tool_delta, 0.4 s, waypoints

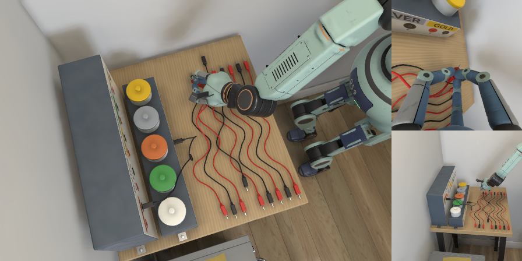R -15 921 474, -57 63 53, 37 -39 85, 3, tips 0 -12 145, 3 1 141, -11 7 146. Camera 1026, -2 94 33, 100 2 0

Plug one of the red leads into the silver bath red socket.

R494471476534520468497t499509495i500500501m509488492
